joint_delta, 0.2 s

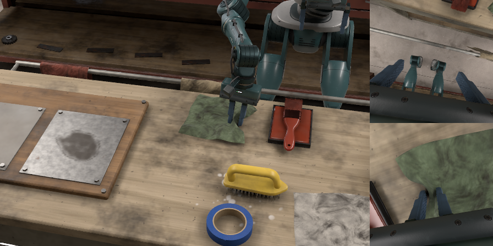R joints 80 8 -57 33 49 -89 25, 684 -192 875, 19 -8 -98, -12 -99 6, 21. L joints 112 18 -86 92 -68 99 -104, 416 25 1058, 0 0 -100, 0 -100 0, 110. Torso joints 318. Camera 1872 -55 1902, -73 -18 -66, -22 98 -2

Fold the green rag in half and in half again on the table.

R494508499504498503496495 L499499500498500500498500
